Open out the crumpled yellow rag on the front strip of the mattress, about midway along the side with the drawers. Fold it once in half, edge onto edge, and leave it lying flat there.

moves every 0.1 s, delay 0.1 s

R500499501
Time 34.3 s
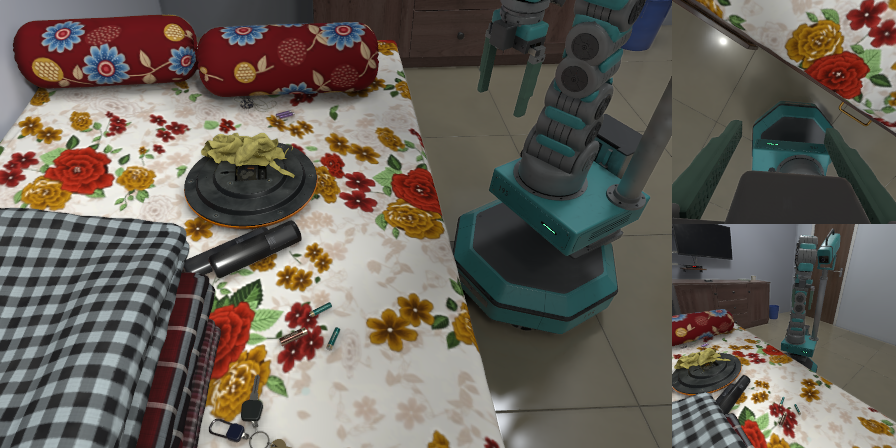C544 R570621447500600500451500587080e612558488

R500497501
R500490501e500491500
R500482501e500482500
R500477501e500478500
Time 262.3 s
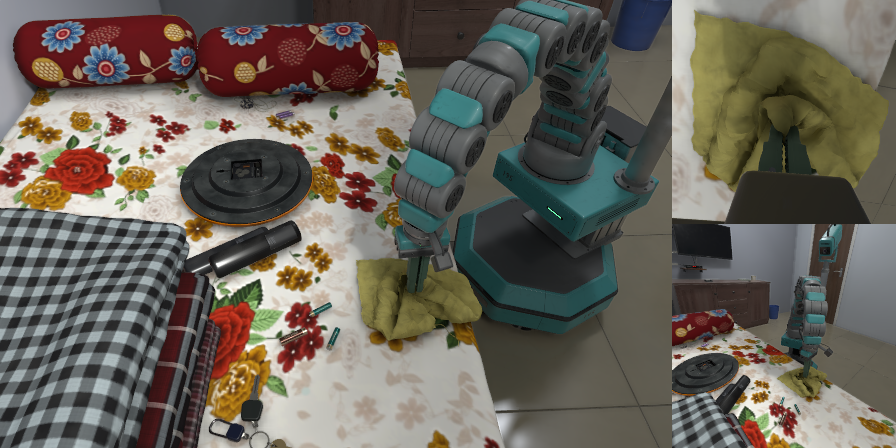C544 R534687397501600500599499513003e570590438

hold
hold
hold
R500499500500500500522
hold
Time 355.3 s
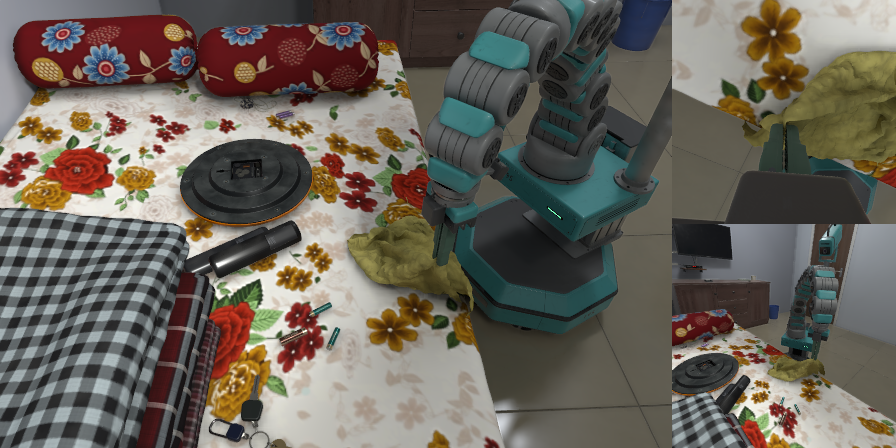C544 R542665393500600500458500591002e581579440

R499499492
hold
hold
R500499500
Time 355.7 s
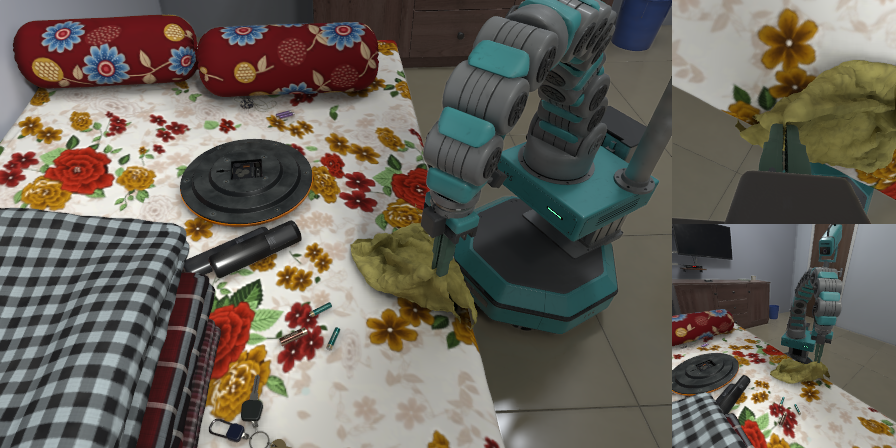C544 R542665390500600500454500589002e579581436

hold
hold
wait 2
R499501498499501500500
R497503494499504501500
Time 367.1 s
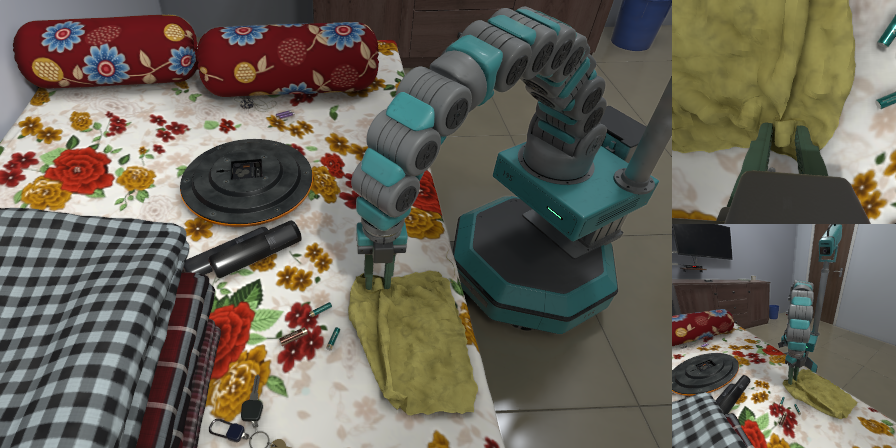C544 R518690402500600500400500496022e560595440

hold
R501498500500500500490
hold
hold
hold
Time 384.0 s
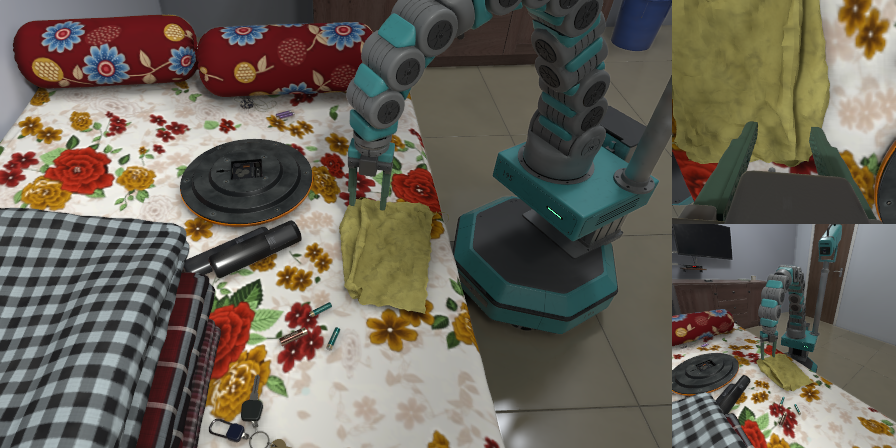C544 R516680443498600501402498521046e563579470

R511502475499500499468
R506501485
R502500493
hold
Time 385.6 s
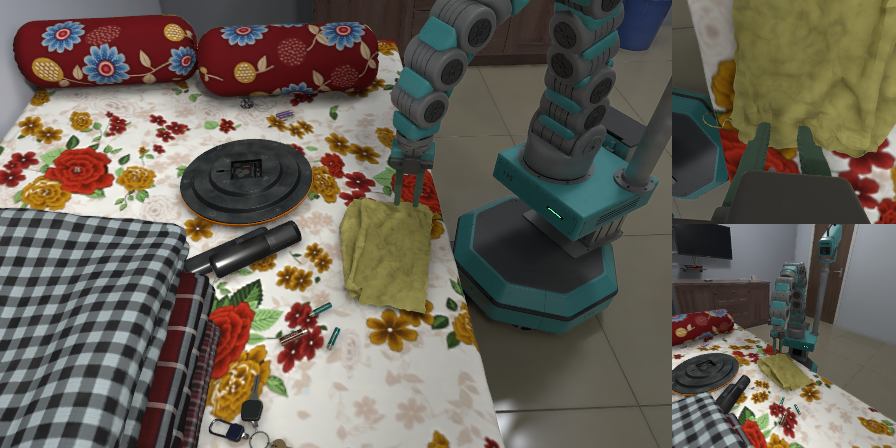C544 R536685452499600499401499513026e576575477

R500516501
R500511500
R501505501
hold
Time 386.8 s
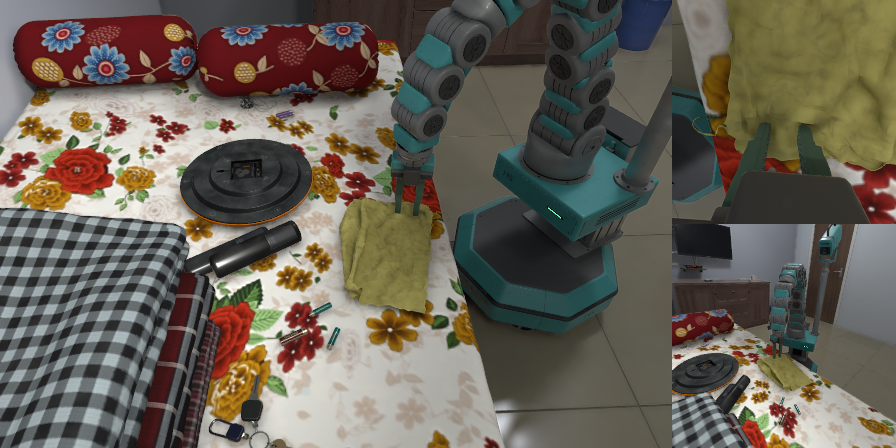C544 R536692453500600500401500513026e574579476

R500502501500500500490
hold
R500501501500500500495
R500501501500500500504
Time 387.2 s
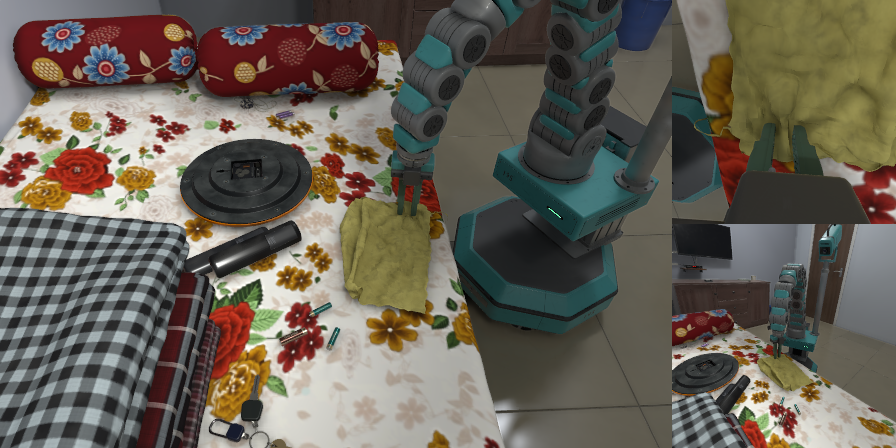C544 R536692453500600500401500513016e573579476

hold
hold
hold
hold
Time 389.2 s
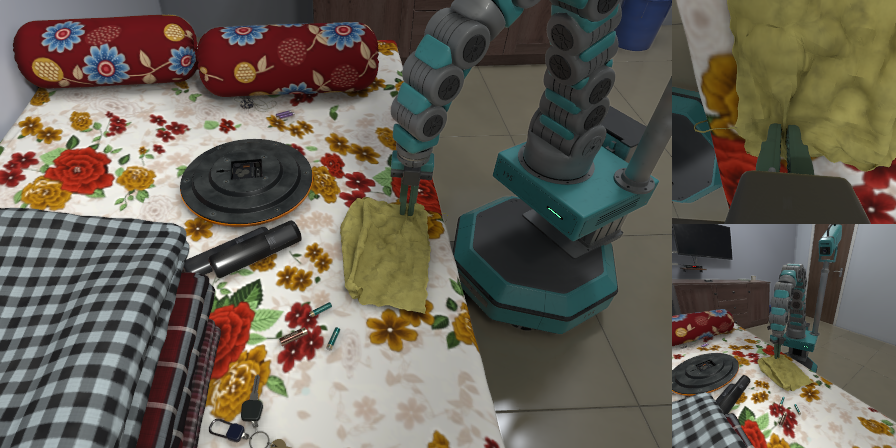C544 R536692453500600500401500513010e573579476

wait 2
R501501501500500500495
R501501501500500500495
R501501500500500500495
hold
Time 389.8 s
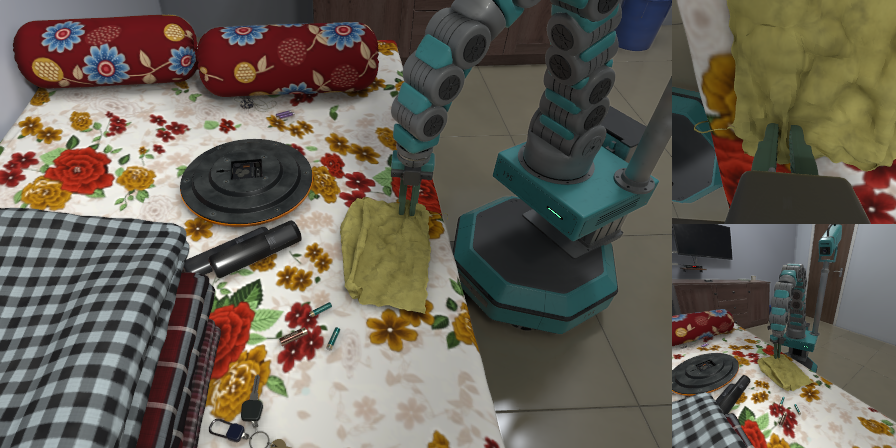C544 R536692453500600500401500513011e574579476

R500501501500500500505
hold
R500501501500500500495
hold
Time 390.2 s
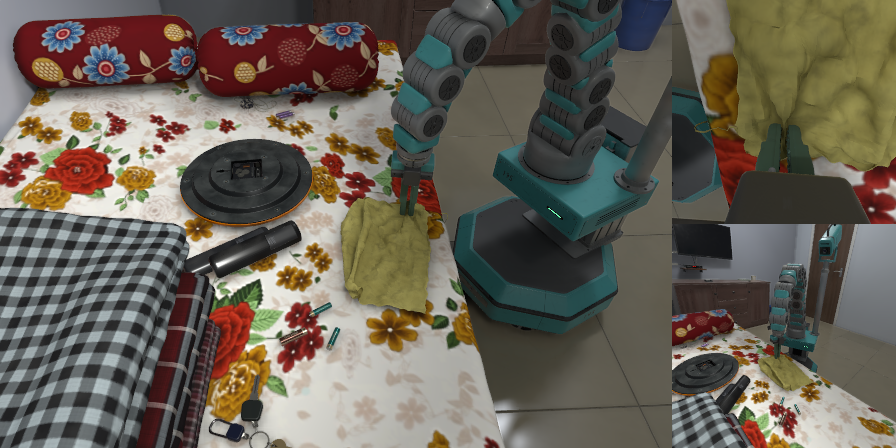C544 R536692453500600500401500513006e573579476

hold
hold
hold
hold
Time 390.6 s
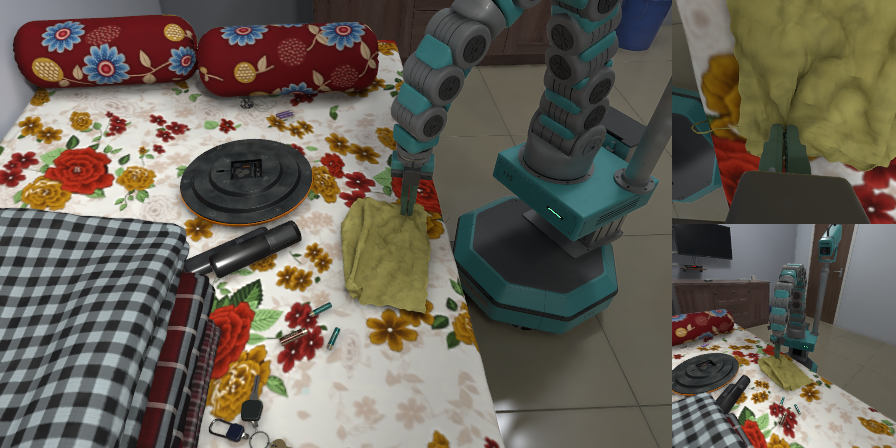C544 R536692453500600500401500513002e573579475

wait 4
R501500501
hold
hold
R497495500
R492490500
R487483500
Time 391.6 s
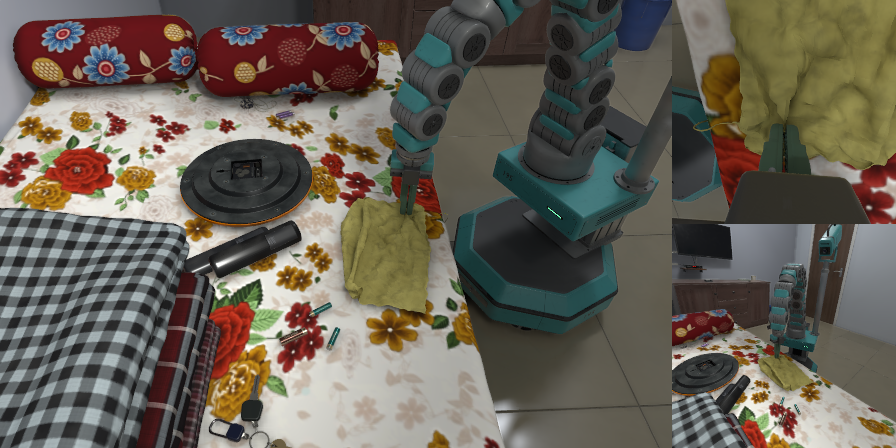C544 R535691453500600500401500513002e574578476

R484479500
R483481501500499499500
R484486503500497499500
R485493505500492500500
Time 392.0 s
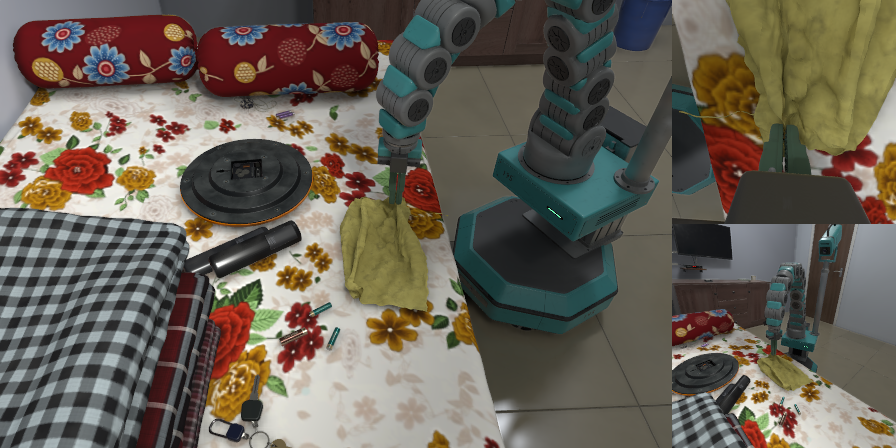C544 R528683453501600500401501512002e571576477

R490501507500487501500
R491506508499484501500
R490509509500483500500
R490511508500483500500
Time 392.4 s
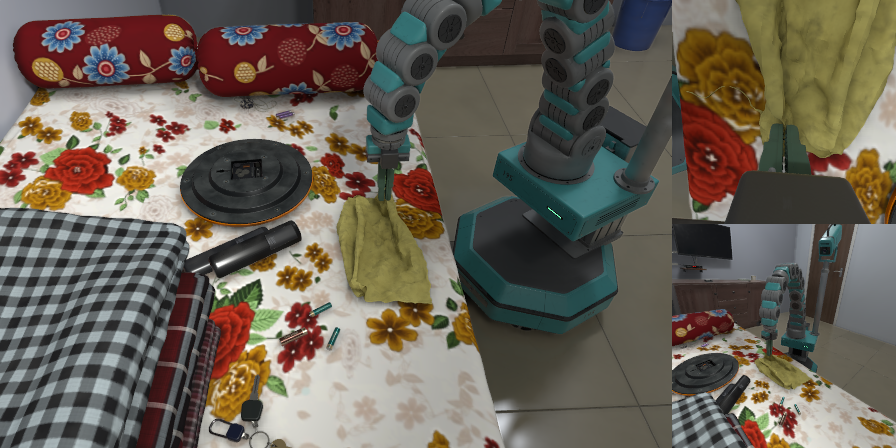C544 R523684456501600499400500492002e566577481

R492512505500485500500
R495510503500490501500
R497507501500494501500
hold
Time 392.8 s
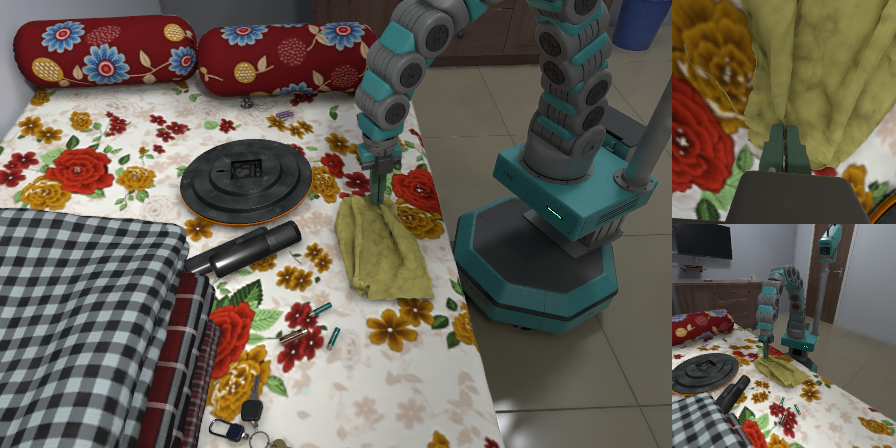C544 R520689458501600500404501473002e561581482

R499500500
hold
hold
R499496501499499502500
R498492501499499505500
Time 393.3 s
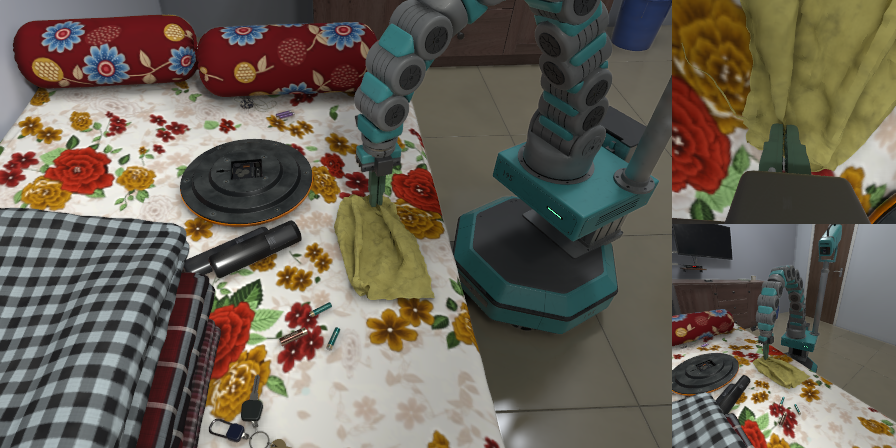C544 R520689457500600500404500472002e561581482

R496487500498500509500
R494486500498500512500
R492492500497500515500
R492500500497500517500
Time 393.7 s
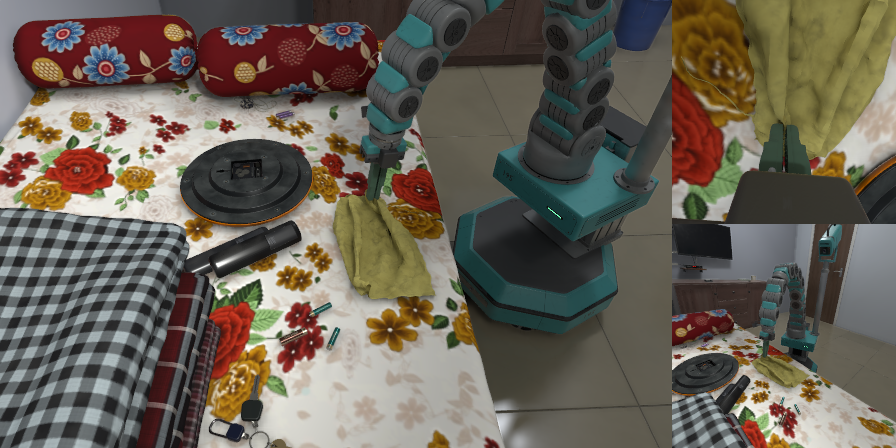C544 R517685457485599497405485471002e568577484

R493507500497500517500
R494507501497500515500
R496504501497500511500
R498502501498500507500
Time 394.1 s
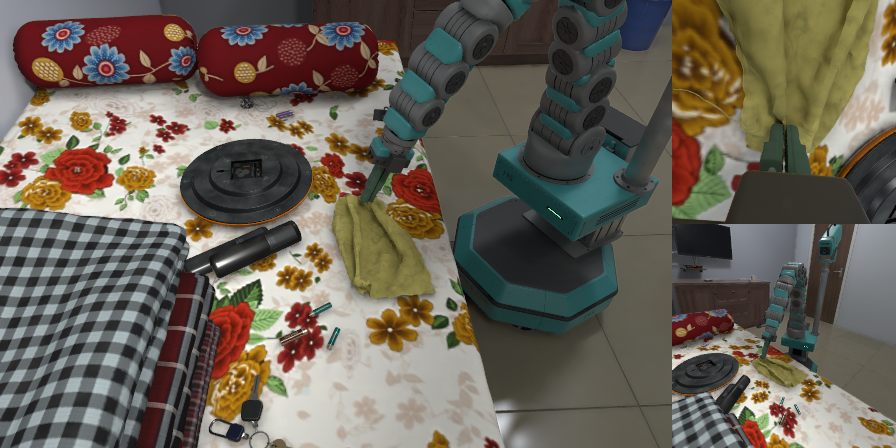C544 R514687457463593493411463473002e578578480

hold
R499500501500500501500
R500500501
hold
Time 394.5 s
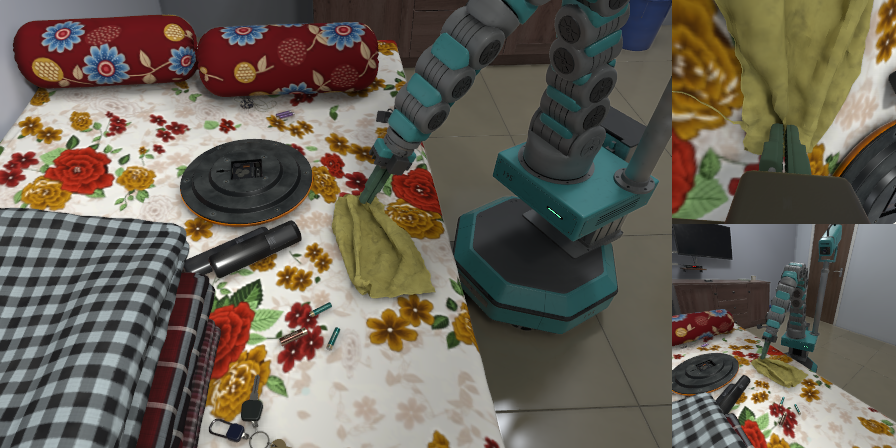C544 R514688457459591493413458473002e580578479

hold
hold
hold
R501500500
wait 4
R500499500500500501520
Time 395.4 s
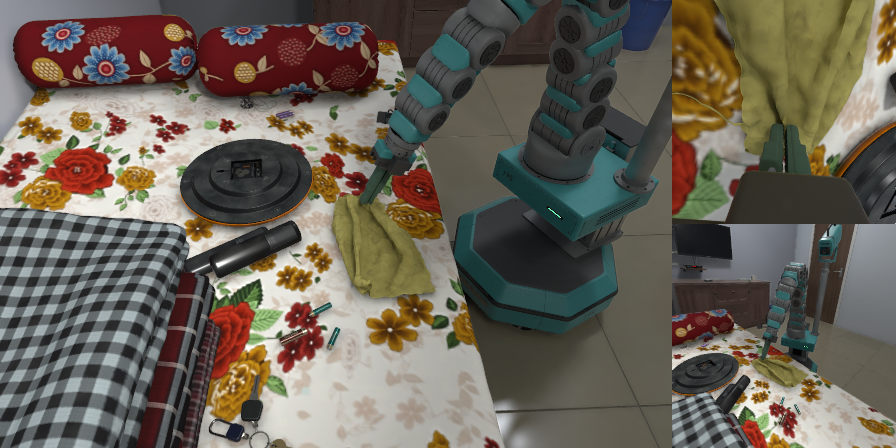C544 R514688457459591493413458473002e580579479

hold
hold
hold
hold
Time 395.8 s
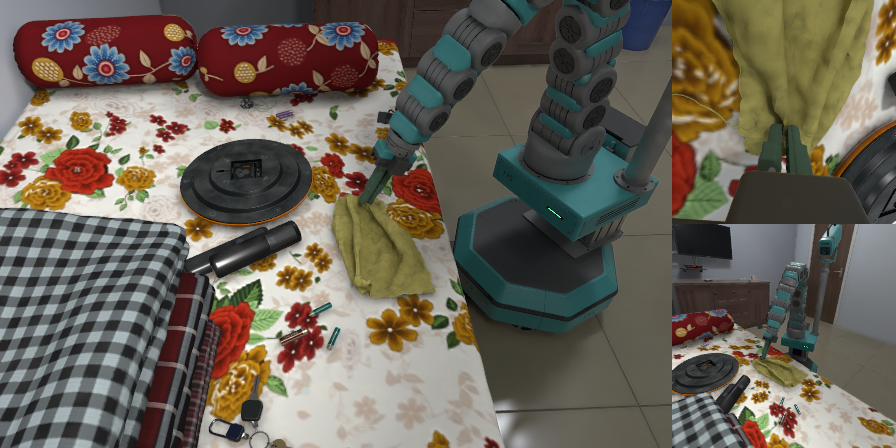C544 R514688457458591493413458473009e581579478

hold
hold
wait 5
R500494501
R500487501
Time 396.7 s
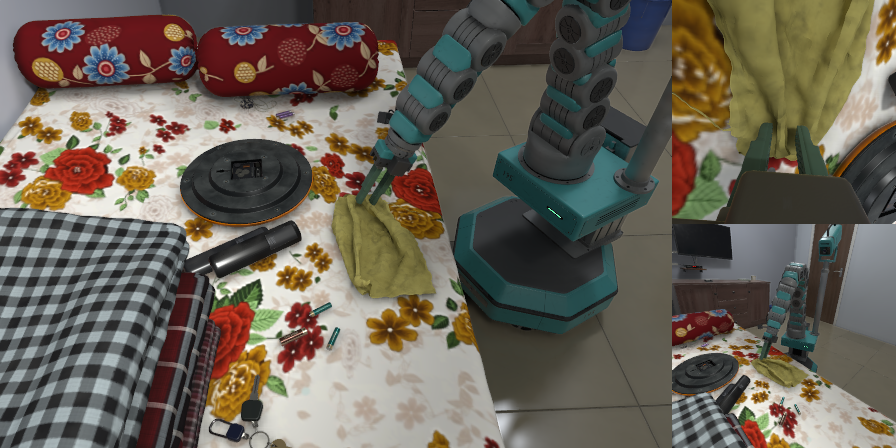C544 R514688457458591493413458473022e581579478

R500475500
R500467498500500499514
R502469496500503494500
R504476495500507488529
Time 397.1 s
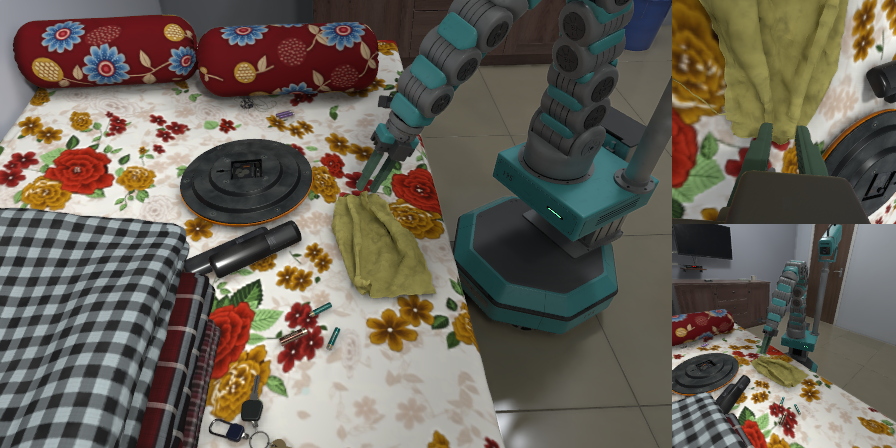C544 R514677456460591493413459473022e584574481

R505480494500508486500
R506481493501508486534
R506480492501508485500
R506480492501508485527
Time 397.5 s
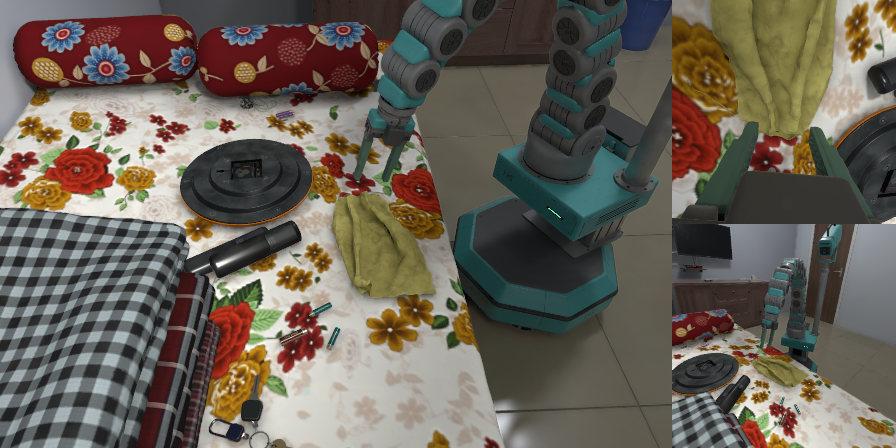C544 R517668453479598498404479484054e579569482

R505481493501507487500
R505485493501506489513
R504489495500505492500
R502492497500503495500
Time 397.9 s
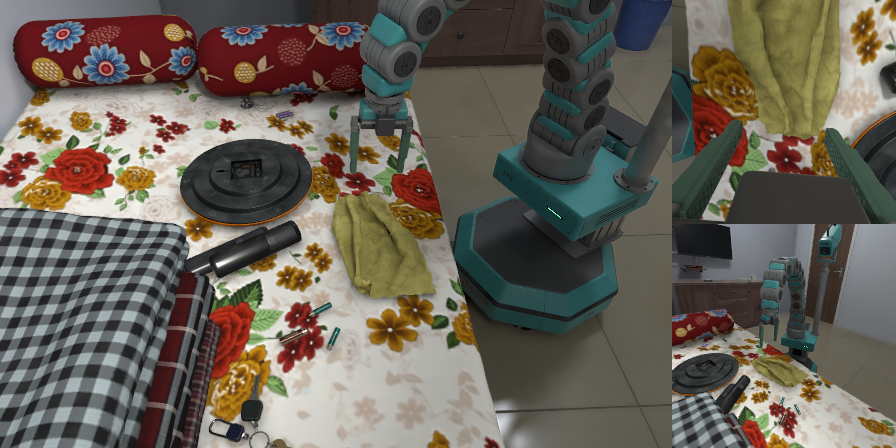C544 R519661450497600500400497494080e571569479

R501497500500501497500
hold
hold
hold
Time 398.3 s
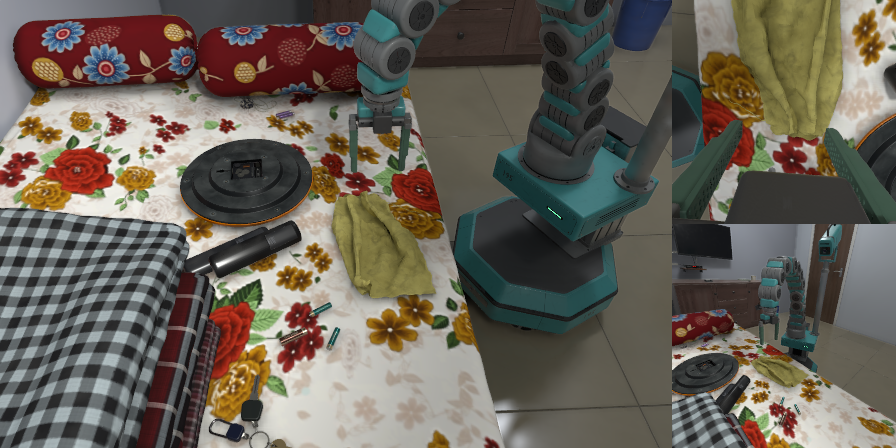C544 R519659449501600500400501496080e568569479

R501501496
R501503489
R501506479
R502508470
R502511462
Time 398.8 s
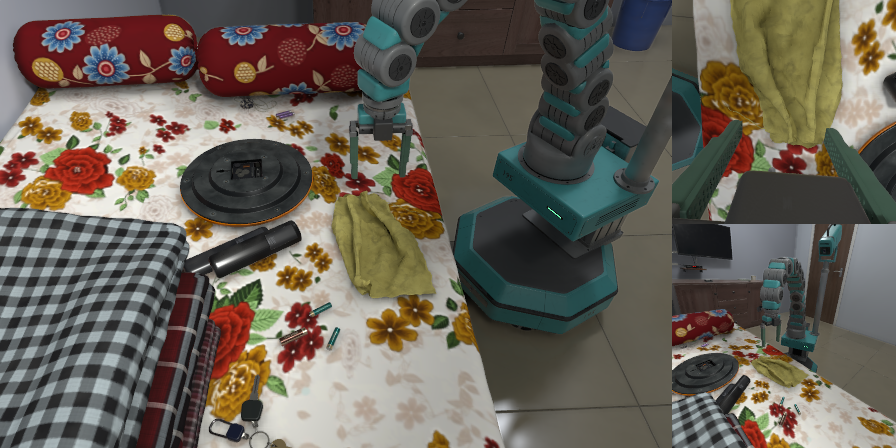C544 R519661444501600500400501496080e568571475

R502512458
R503514456
R503514456500500501500
R502511460
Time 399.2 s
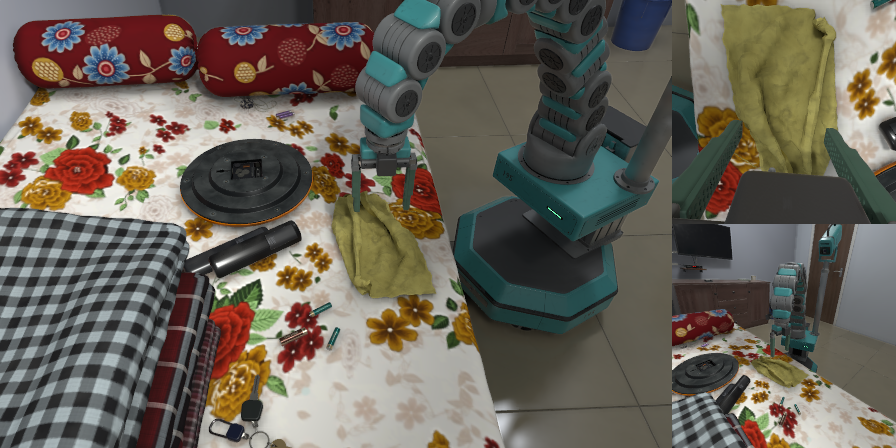C544 R520667426501600501400501496080e566577460

R502510467
R501507477
R500502485
R500500493
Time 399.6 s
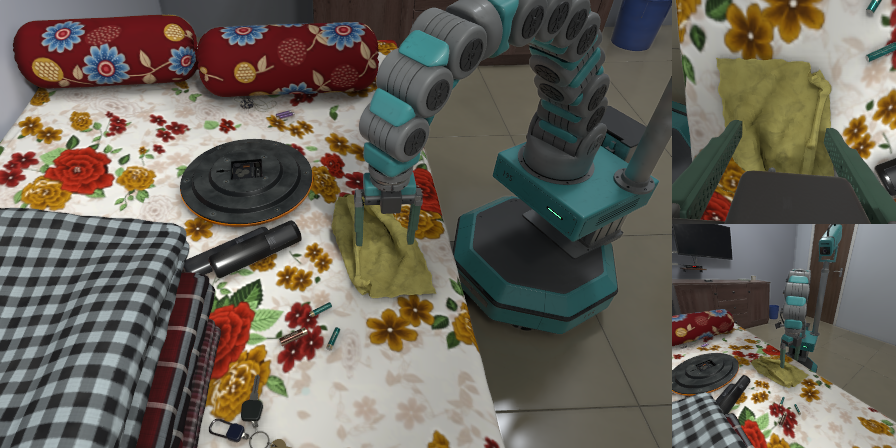C544 R521672411500600501400500496080e565583449

hold
hold
R500500502
hold
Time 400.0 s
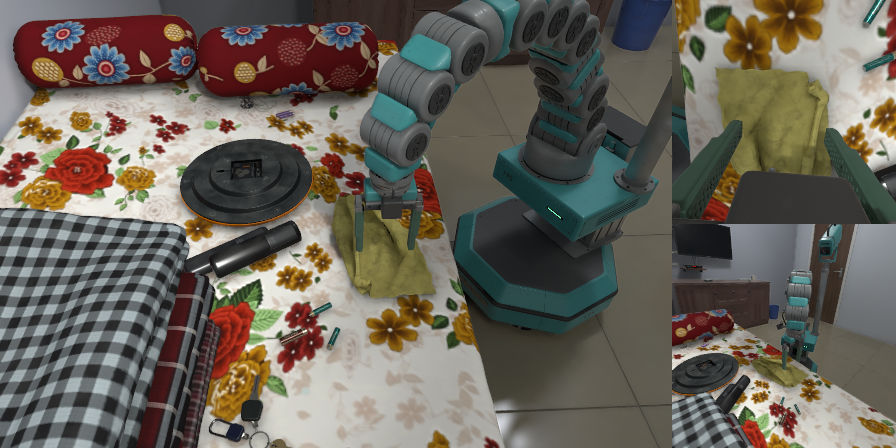C544 R521672409500600500400500496080e565583448

hold
hold
R500498502
hold
hold
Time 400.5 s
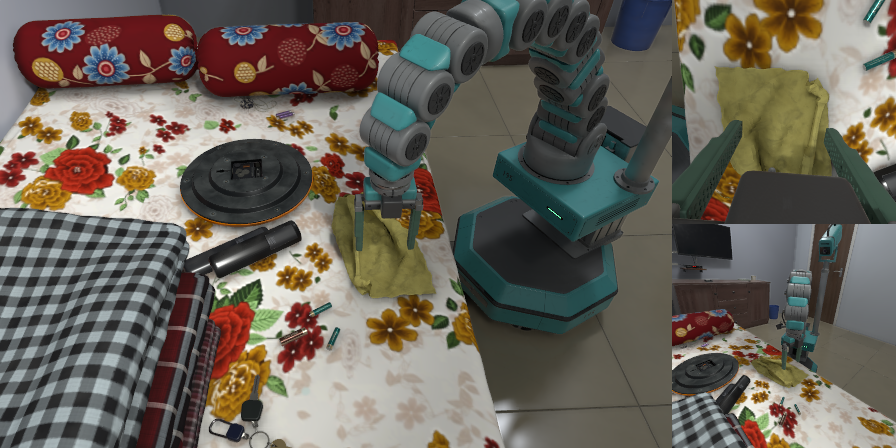C544 R521672410500600500400500496080e565583448

hold
R504500500
R510501499
R519501497
R526502495
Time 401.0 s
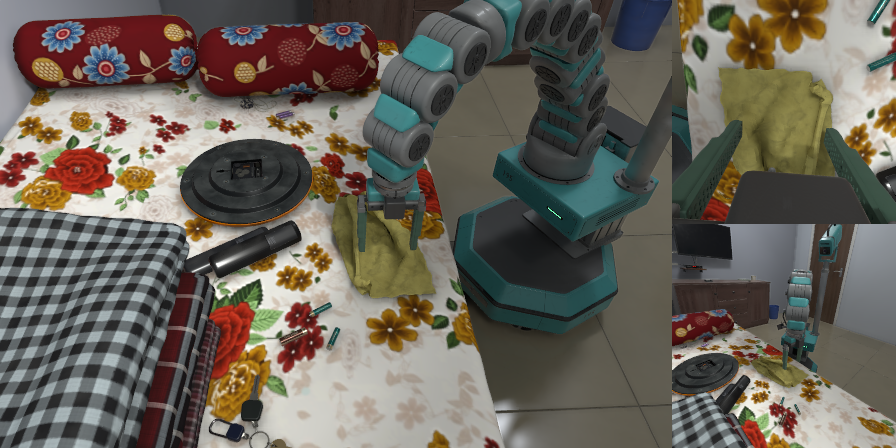C544 R523672409500600500400500496080e566583448

R530503495
R529503495
R522501496
R514501499500501499500
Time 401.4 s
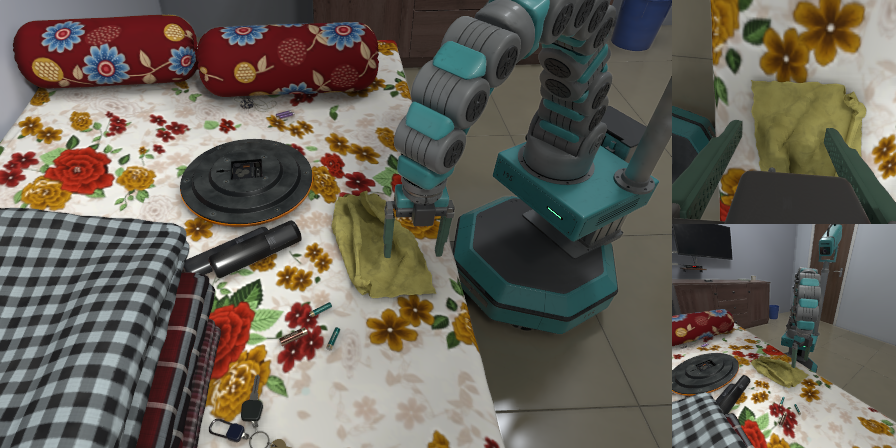C544 R535674407499600500400499496080e575580447

R507500500
hold
hold
hold
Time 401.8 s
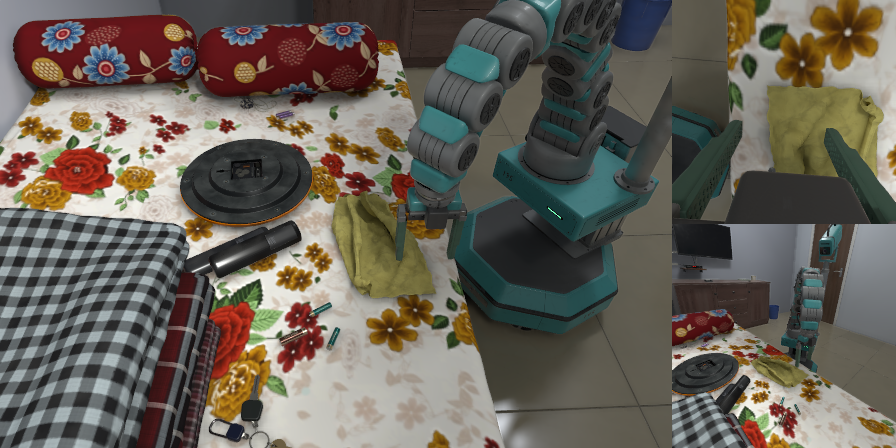C544 R538674406500600500400500497080e577579446

hold
hold
hold
R500499500
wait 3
R501499501500502500500
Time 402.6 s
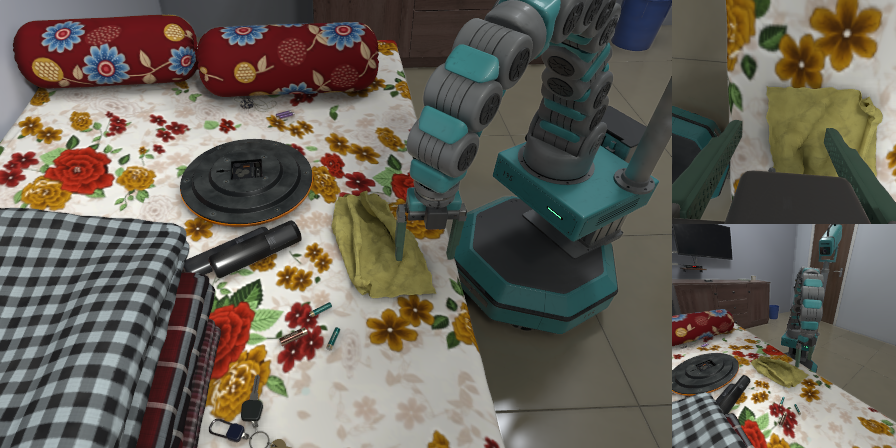C544 R538674406500600500400500497080e577579446

R501499501500504500495
R500500500500509500500
R500502500500513500490
R501503500500515500500
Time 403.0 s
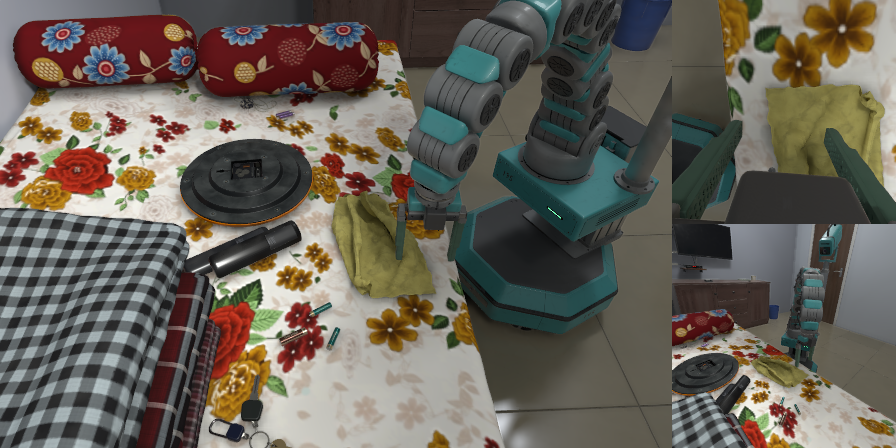C544 R538675406500600500400500507079e577580446

R501502500499517500492
R501502500499518500500
R500502500500517500495
R500502499500517501500
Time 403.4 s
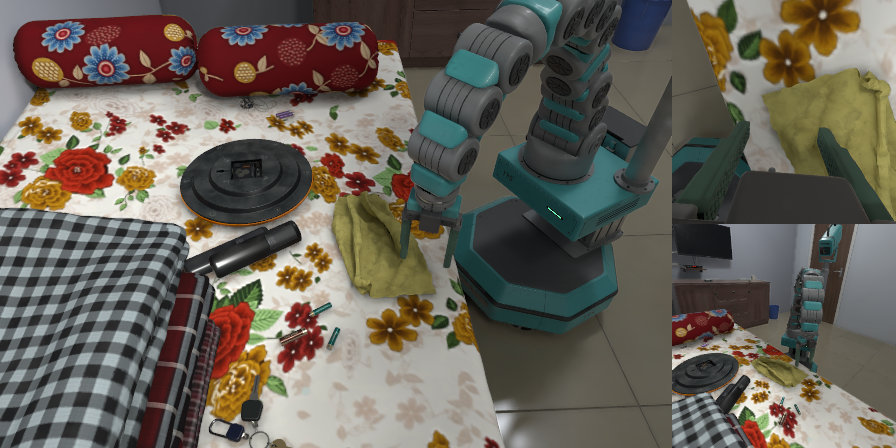C544 R539676405500600500405500532062e577580445

R501502499500517501495
R501502500500517500500
R500502500499517500495
R500502500499518500500
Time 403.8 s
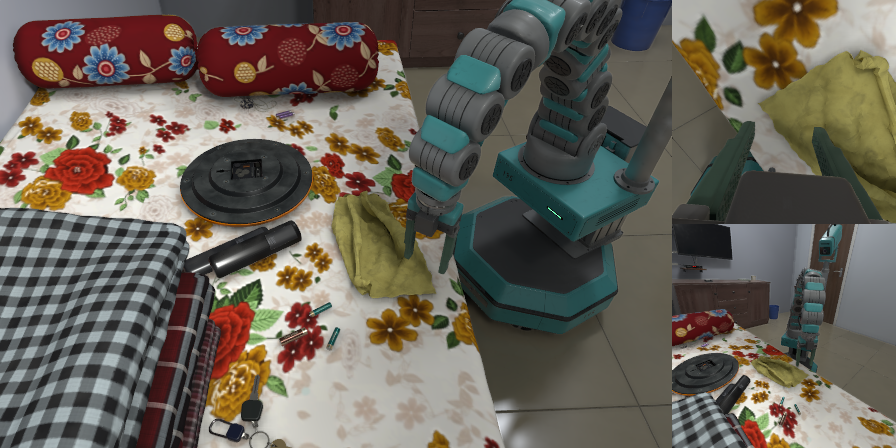C544 R539678405500600500417500555052e578581444

R501502500500518500495
R501503499500517500500
R501502500500517500496
R500502501500517500500
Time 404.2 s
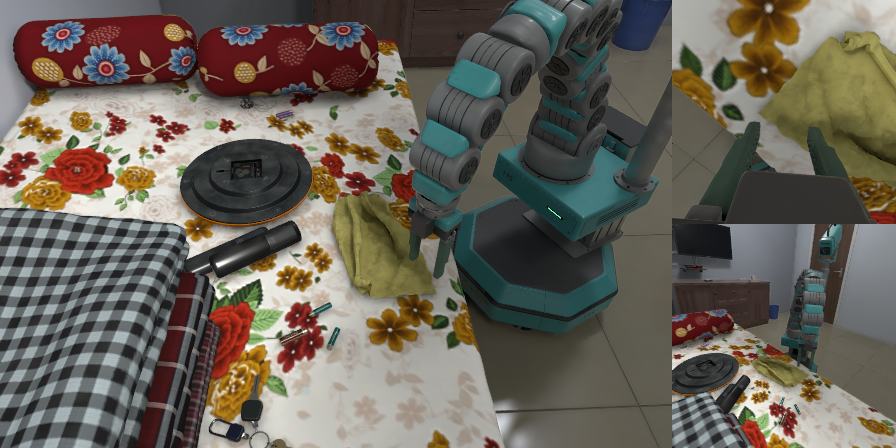C544 R539679404500600500434500576043e579582443

R500502500499517500495
R501503500499517500500
R501502500500517500495
R501502500500517500500
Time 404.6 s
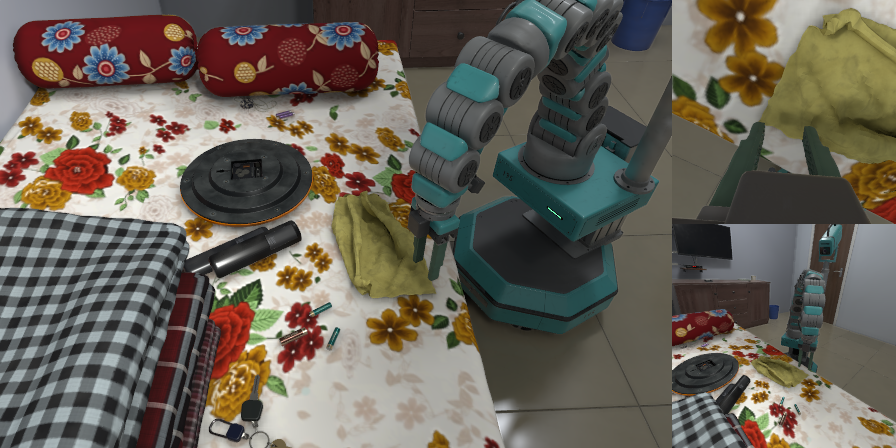C544 R539681404500600500456500590033e579583442

R501503500500518500495
R501503501500518500500
R501502501500517500497
R501502500500514500500
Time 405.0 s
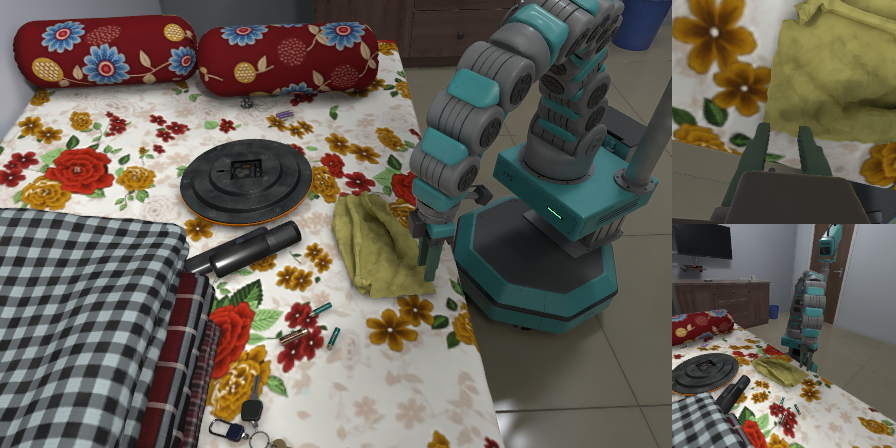C544 R540682404500600500482500598024e580584441

R500505500500511500500
R501512500499506500500
R501518499499502500500
R501518499
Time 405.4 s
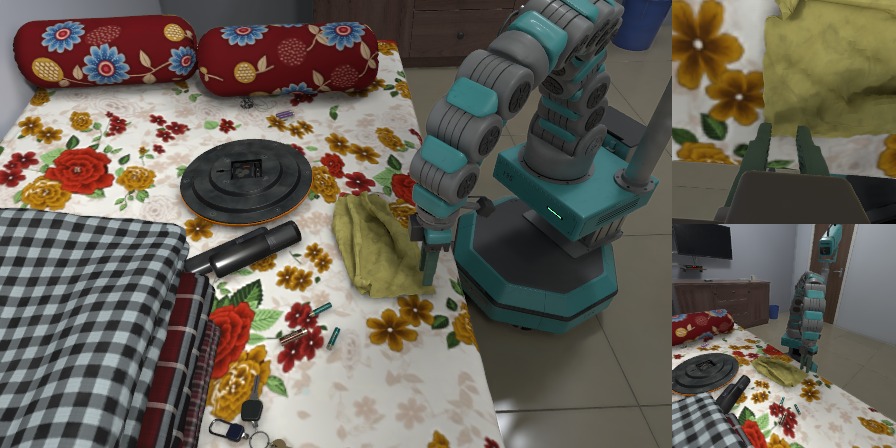C544 R540687403500600500496500600024e580586440

R501514500500500500500
R501507501
hold
R500500501
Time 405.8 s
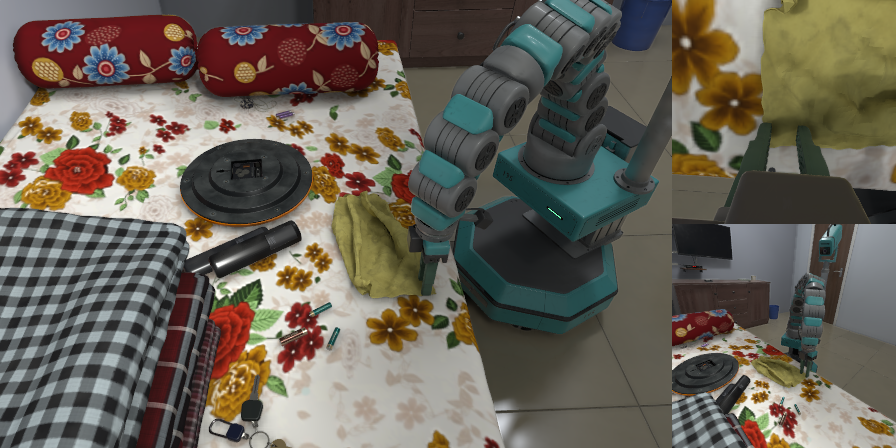C544 R540692403500600500496500600024e579589439

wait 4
R500500501
R500501501500500500492
R501502501
hold
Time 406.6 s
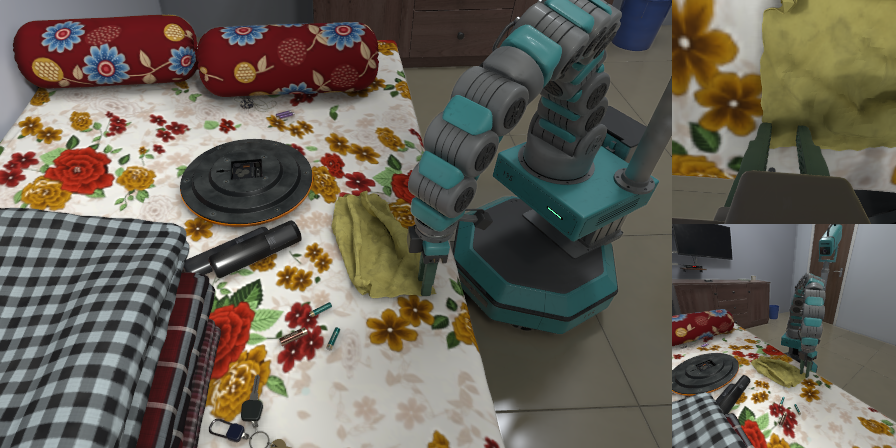C544 R540692403500600500496500600024e578589438

hold
hold
R500502501500500500503
R500502501500500500497
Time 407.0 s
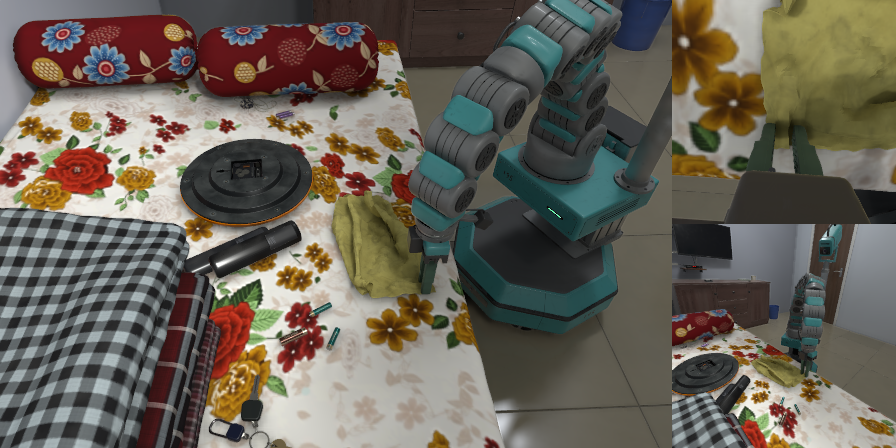C544 R540692403500600500496500600016e579589438

hold
hold
R500501501
hold
R501502501500500500491
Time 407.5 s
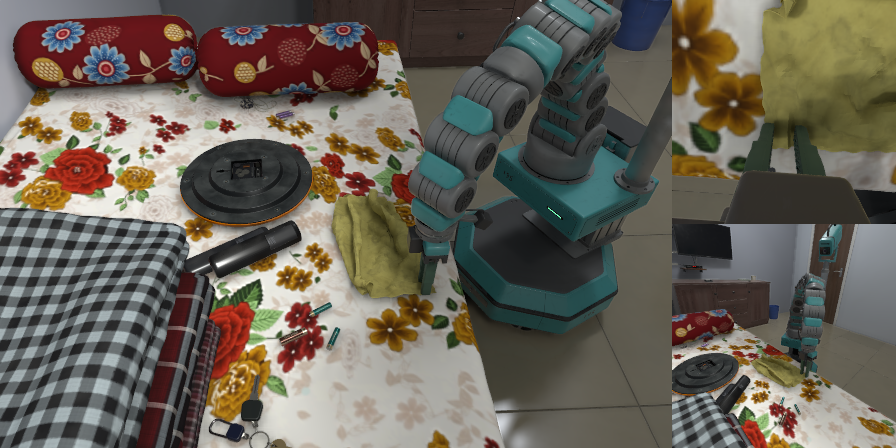C544 R540692403500600500496500600019e578590438

R501502501500500500490
R500502501500500500493
R500501501500500500506
hold
